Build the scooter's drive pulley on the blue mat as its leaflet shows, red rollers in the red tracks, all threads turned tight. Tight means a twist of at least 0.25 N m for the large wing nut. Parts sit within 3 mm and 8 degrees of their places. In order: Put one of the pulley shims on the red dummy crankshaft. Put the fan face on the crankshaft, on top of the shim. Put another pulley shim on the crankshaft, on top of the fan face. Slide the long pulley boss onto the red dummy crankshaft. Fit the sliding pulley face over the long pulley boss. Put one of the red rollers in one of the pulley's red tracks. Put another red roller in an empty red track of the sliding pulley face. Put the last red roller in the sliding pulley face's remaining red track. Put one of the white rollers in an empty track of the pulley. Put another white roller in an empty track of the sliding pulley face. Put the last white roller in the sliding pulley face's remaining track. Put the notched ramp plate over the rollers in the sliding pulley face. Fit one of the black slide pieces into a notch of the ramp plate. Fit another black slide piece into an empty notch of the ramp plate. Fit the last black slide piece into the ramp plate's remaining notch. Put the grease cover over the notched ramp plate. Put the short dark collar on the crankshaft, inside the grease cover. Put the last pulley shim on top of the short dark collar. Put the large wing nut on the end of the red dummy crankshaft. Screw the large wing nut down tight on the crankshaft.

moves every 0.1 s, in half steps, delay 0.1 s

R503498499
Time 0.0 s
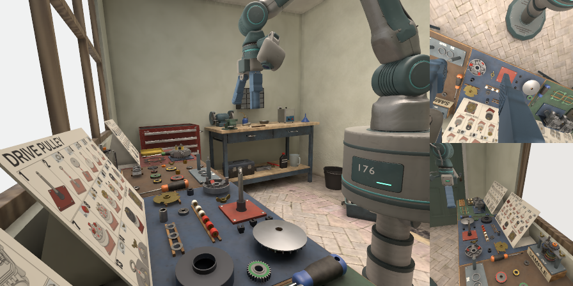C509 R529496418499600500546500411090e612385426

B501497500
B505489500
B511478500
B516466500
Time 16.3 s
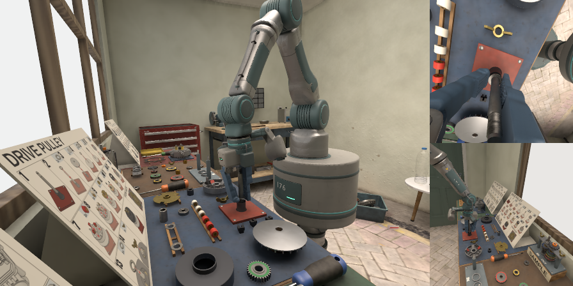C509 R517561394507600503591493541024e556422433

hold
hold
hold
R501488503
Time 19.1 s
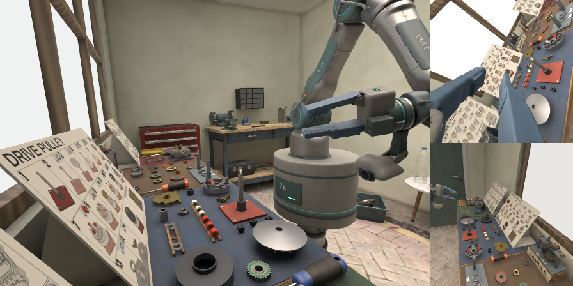C509 R546510363402514516517596523031e604426410

R533566466469470518500
R530590474486484507500
R522606483495494502500
R511606494
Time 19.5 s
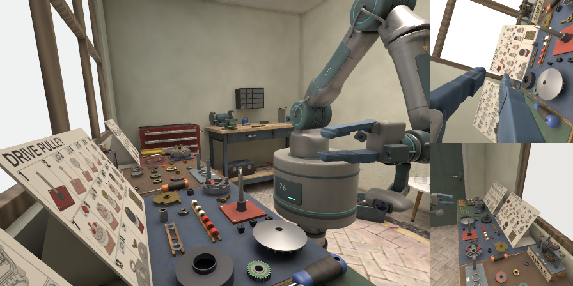C509 R553523355400500491500600501031e611437399

R504594500
R501572503
R500550504
R500528504
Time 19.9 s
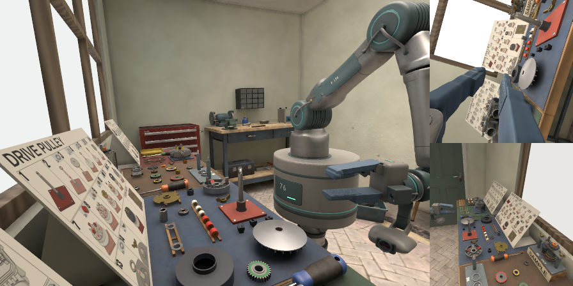C509 R554542354400499491499600500031e614453388

R501510503
R501500503
hold
hold
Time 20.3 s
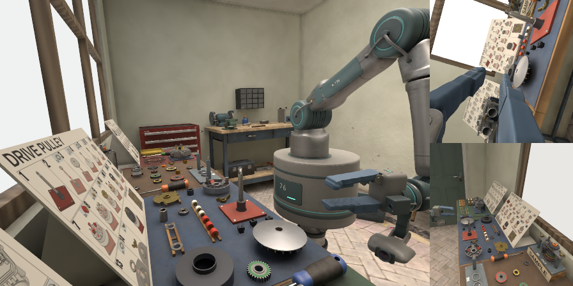C509 R554546354400500491500600500031e614456386

hold
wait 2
R493524501500500496500
R486552503499500491500
R480574502501500487500
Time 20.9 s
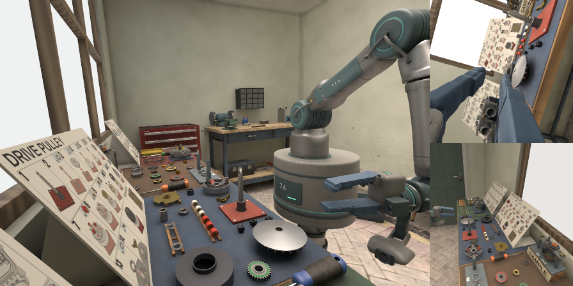C509 R553551354400503491503600500031e614458384

R477576503501500487500
R473560502500500489500
R470540500501500492500
R465516501
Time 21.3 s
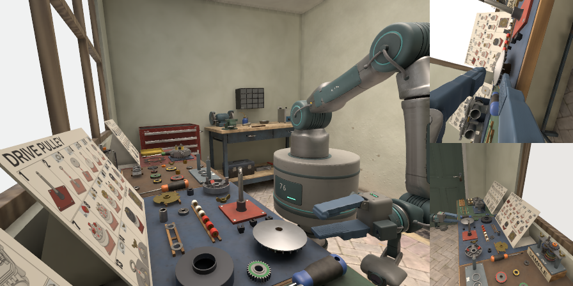C509 R548563354401509491509600501031e611465381

R463504500
R463498500
R466496499499498502500
R474494500499498508500
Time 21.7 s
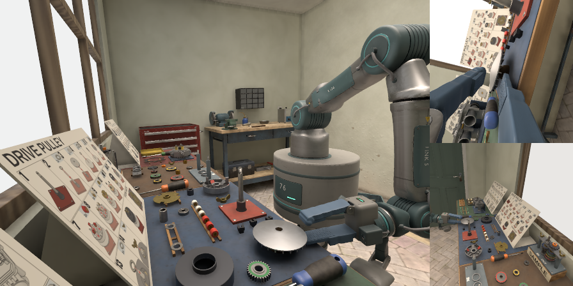C509 R541565353401510491510599501031e605466380

R483492499498498516500
R493494501
R497496501500500506500
hold
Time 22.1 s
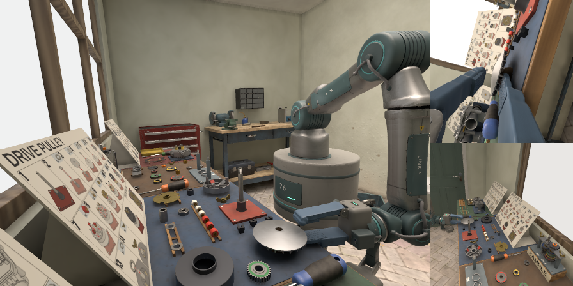C509 R538564353400502491502600500031e602470378

hold
R501496503500500500469
hold
hold
R501498503
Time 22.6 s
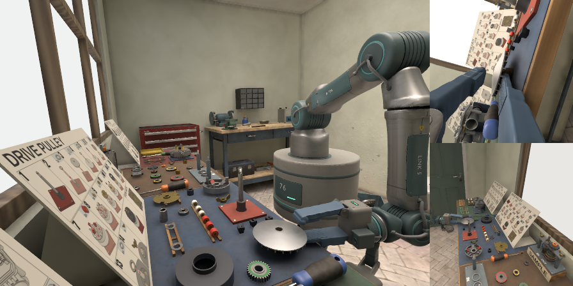C509 R538564353400502491502600501027e602470378

hold
hold
hold
hold
R501482503
